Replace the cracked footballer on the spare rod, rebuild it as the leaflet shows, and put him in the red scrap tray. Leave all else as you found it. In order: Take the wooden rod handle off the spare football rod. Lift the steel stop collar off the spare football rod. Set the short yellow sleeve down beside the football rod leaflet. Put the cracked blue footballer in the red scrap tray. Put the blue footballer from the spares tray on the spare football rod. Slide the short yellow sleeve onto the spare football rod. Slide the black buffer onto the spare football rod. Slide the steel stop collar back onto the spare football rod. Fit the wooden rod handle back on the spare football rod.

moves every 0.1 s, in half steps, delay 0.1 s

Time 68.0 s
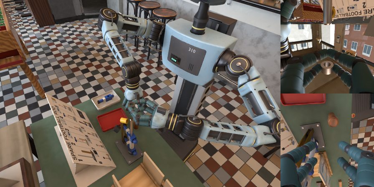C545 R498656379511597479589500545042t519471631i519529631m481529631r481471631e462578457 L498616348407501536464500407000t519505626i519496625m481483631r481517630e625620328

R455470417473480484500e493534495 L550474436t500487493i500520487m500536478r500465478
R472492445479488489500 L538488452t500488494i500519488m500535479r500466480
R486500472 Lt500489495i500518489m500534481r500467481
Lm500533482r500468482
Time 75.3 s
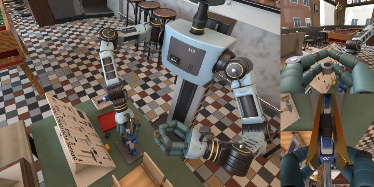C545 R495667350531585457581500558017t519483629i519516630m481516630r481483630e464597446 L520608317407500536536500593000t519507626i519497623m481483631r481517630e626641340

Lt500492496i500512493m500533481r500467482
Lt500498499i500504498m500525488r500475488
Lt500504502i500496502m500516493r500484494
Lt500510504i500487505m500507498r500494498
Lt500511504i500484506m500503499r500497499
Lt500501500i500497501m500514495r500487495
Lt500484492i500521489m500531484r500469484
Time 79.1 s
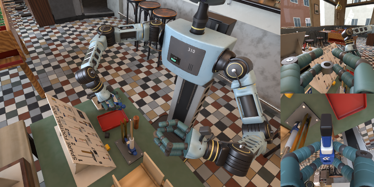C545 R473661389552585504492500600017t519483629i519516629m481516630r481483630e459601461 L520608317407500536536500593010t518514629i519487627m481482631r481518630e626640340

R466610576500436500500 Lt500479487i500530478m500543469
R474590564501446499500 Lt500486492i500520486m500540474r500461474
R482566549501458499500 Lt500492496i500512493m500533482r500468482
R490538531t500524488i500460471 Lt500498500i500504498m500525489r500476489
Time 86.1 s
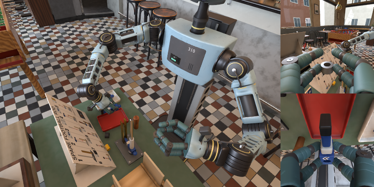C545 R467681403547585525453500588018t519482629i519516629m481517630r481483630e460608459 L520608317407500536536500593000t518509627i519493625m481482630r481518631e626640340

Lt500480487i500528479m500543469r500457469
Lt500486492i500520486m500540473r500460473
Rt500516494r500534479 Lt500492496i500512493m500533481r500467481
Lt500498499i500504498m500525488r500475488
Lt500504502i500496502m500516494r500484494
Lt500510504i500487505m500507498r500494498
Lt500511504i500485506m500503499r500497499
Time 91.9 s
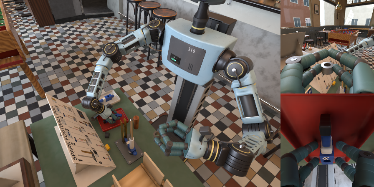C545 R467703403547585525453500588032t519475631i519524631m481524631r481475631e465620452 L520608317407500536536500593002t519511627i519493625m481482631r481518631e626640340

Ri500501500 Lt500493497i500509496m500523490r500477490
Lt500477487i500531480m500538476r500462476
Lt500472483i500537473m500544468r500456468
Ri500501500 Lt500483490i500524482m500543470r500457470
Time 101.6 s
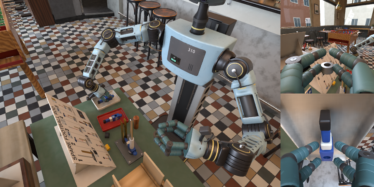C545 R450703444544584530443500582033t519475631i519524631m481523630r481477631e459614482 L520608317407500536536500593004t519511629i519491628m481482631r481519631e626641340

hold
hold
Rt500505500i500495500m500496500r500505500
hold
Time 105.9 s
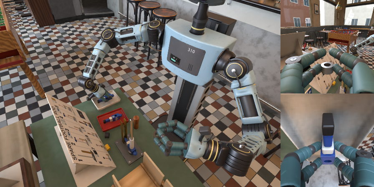C545 R450700444544585530443500582018t518484630i519518631m481518630r481484630e459611484 L520608317407500536536500593004t519511629i519491628m481482631r481519631e626641340

R522398456500524500500i500472485m500471485r500527485
R533398432501538499500t500519492i500468483m500468483r500531483
R543402413501546499500t500521490i500465480m500465480r500534480
R548404406501552499500t500522489i500464478m500464478r500535478
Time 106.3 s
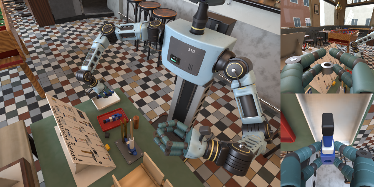C545 R453685437547585524454500589018t518484630i519518630m481518630r481484630e458605486 L520608317407500536536500593004t519511629i519491628m481482631r481519631e626641340

R551406401500554497500
R554406401500554497500
R554406401500552494500
R555404402500552494500
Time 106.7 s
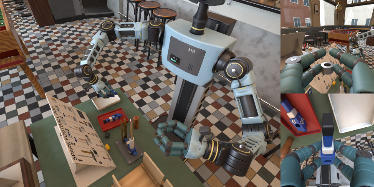C545 R461671421552585510481500598017t518484630i519518630m481518630r481484630e458602484 L520608317407500536536500593004t519511629i519491628m481482631r481519631e626641340

R555406402500550494500e496470477
R556404404500550494500
R558404405499548496500
R560404406499548496500
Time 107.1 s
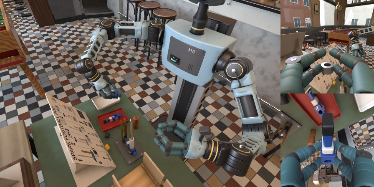C545 R469656405555583496508499600017t518484630i519518630m481518630r481484630e457597481 L520608317407500536536500593004t519511629i519491628m481482631r481519631e626641340

R560406406497548494500
R561408403497548494500
R559412398499548496500
R558416394500550497500
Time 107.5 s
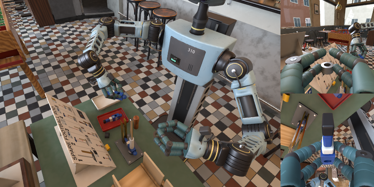C545 R477643392554582484530499595017t518484630i519518630m481518630r481484630e457594477 L520608317407500536536500593004t519511629i519491628m481482631r481519631e626641340

R557424390499552499500
R556430385500554500500e512454430
R553438380500556503500e520446418
R551446377501556504500
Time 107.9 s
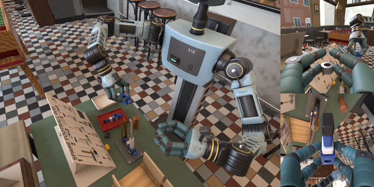C545 R487630372547582469557498582017t518484630i519518630m481518630r481484630e459586465 L520608317407500536536500593004t519511629i519491628m481482631r481519631e626641340

R545456385501552504500
R539468400503546503500
R527488428500534503500
R517508456500522503500
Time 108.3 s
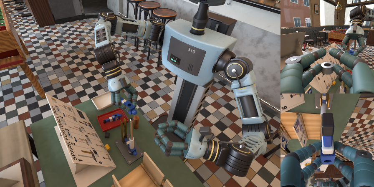C545 R494623354536584459577498564017t518484630i519518630m481518630r481484630e464579452 L520608317407500536536500593004t519511629i519491628m481482631r481519631e626641340

R507514481
Rt500520491i500467481m500466480r500532481
Rt500514495i500474487m500473486r500526487
hold
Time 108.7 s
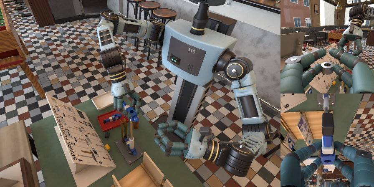C545 R495625350532584457581499558017t518484630i519518630m481518630r481484630e465579450 L520608317407500536536500593004t519511629i519491628m481482631r481519631e626641340

hold
Rt500515494r500526487
hold
Ri500475488m500474487r500525488
hold
R498498504
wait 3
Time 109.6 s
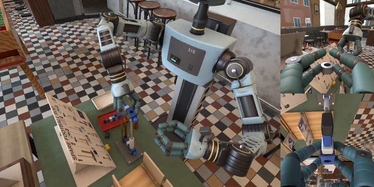C545 R495625350532584457581499558018t518484630i519518630m481518630r481484631e464579450 L520608317407500536536500593004t519511629i519491628m481482631r481519631e626641340

R500506503t500514495
R500514503
R500520503
R500522503
R500520503
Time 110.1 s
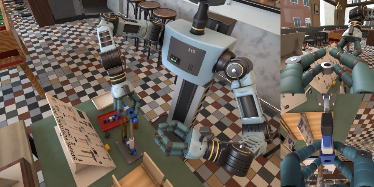C545 R495627350532584457581499558018t518483630i519518630m481518630r481484631e464580450 L520608317407500536536500593004t519511629i519491628m481482631r481519631e626641340

R500518503
R501512504
Ri500476489m500475488r500524488
hold
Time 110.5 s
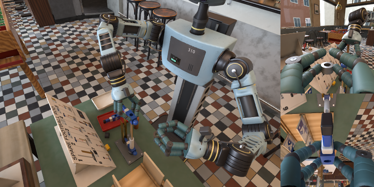C545 R495630350532584457581499558018t518483630i519518630m481518630r481484631e464581450 L520608317407500536536500593004t519511629i519491628m481482631r481519631e626641340

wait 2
R500498503
R500500503
R500514503
R500532503
R500558503
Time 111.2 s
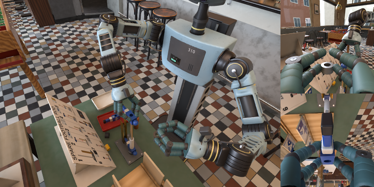C545 R495631350532584457581499558018t518483630i519518630m481518630r481484631e464582450 L520608317407500536536500593004t519511629i519491628m481482631r481519631e626641340

R501580504
R501594504
R501598504
R498596504i500475488m500473486r500526487
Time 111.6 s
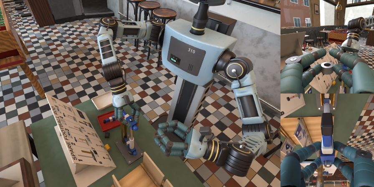C545 R495641350532584457581499558018t518483630i519518630m481518630r481484631e463586449 L520608317407500536536500593004t519511629i519491628m481482631r481519631e626641340

R500592503500500500500t500517493i500471485m500470484r500529485
R500588503t500519492i500468483m500468481r500532482
R501582504t500520491i500467482m500466480r500533481
R500572503i500467481
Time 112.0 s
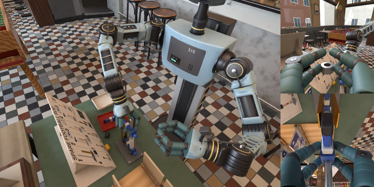C545 R495658350532584457581499559018t518484630i519518630m481517630r481484631e463594447 L520608317407500536536500593004t519511629i519491628m481482631r481519631e626641340

R500558503t500516493i500473486m500472485r500527485
R500540503t500506498i500489496m500489496r500511496
Rt500499500i500501500m500501500r500499500
Rt500497500i500503500m500503500r500497500
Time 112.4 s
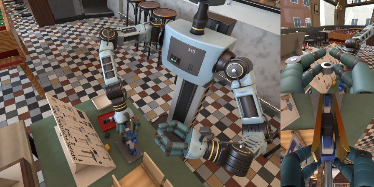C545 R495667350532584457581499559019t518483630i519518631m481518630r481483631e464598446 L520608317407500536536500593004t519511629i519491628m481482631r481519631e626641340

Rt500495500i500505500m500504500r500495500
Rt500493500i500506500m500507500r500492500
hold
Rm500503500r500496500
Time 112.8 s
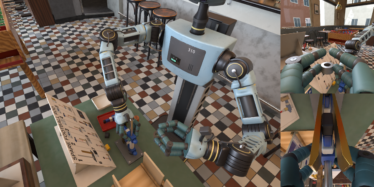C545 R495668350532584457581499558031t518477630i519524631m481524630r481477631e464598446 L520608317407500536536500593004t519511629i519491628m481482631r481519631e626641340

hold
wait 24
R500496506t500498500i500502500m500502500r500498500
R495484512t500495500i500504500m500504500r500495500e497486505 Le497500500
R488466519
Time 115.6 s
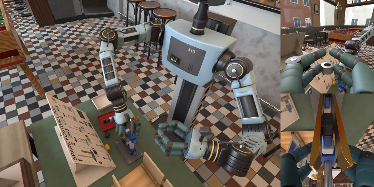C545 R495667350532584457581499558037t518474630i519526631m481526630r481474631e463598446 L520608317407500536536500593004t519511629i519491628m481482631r481519631e626641340

R480444531501502501500r500497500
R474424540504508502500t500500501i500501500r500499500
R468416545511524506500
R466414543519544510500r500501500
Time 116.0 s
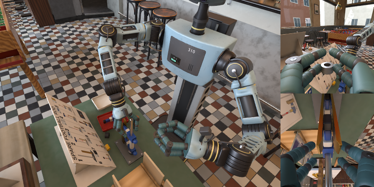C545 R491659354530585457583499556043t518470631i519529631m481529630r481470631e461591452 L520608317407500536536500593004t519511629i519491628m481482631r481519631e626641340

R468426539528562513500m500500501
R471440531535574512500
R472456528539580511500
R470470527541582509500
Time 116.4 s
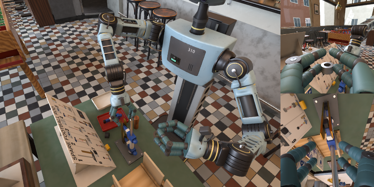C545 R486648360513592463596498528042t518471631i519529631m481530631r481471631e464577453 L520608317407500536536500593004t519511629i519491628m481482631r481519631e626641340

R467488532541584504500
R463504536540586499500
R461516540539586495500
R457518542539584492500
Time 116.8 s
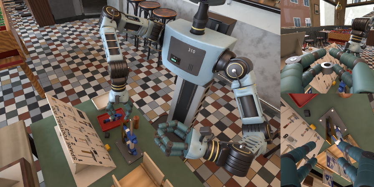C545 R480647365499598481599498483042t518471631i519529631m481529631r481471631e468572448 L520608317407500536536500593004t519511629i519491628m481482631r481519631e626641340

R457516539537582488500
R460514536535578482500e509512474
R466510531529568482500e505514479
R475506526522552486500
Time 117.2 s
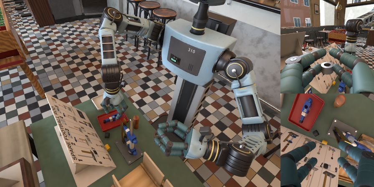C545 R474650371502600501582499442042t518471631i519529631m481529631r481471631e469574444 L520608317407500536536500593004t519511629i519491628m481482631r481519631e626641340

R483502518513534491500
R491500511
hold
hold
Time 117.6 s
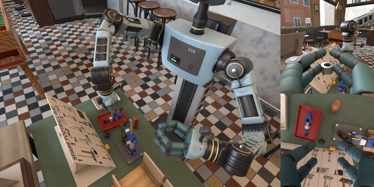C545 R471650374508599508569500428042t518471631i519529631m481529631r481471631e469575443 L520608317407500536536500593004t519511629i519491628m481482631r481519631e626641340

hold
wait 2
R498498507500500500500 L497498505 B500500501
R495498510500502500500 L493498507500502500500 B500500504
R494498514 L487498509500504500500 B500500506
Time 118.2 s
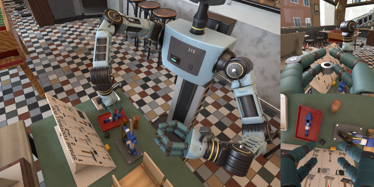C545 R471650374509599508569500428042t518471631i519529631m481529631r481471631e469575443 L520608317407500536536500593004t519511629i519491628m481482631r481519631e626641340

R491500516500504500500 L484498512 B500500508
R489500521500504500500 L479500513500506500500 B500500510
R486500526500506500500 L474500516500506500500 B500500513
R483498532500508500500 L469498517500508500500 B500500514
